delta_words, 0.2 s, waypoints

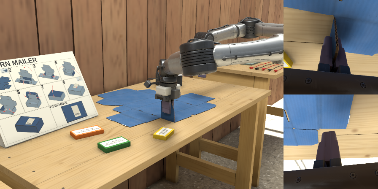R 300 326 1557, 0 100 0, 53 0 85, 0. L 105 405 1240, -1 100 0, 72 0 69, 2. Camera 451, 0 26 96, 100 0 0

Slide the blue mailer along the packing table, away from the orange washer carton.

R right 0 tipaway 0 L right 42 down 2 away 16 ccw 4 close 2
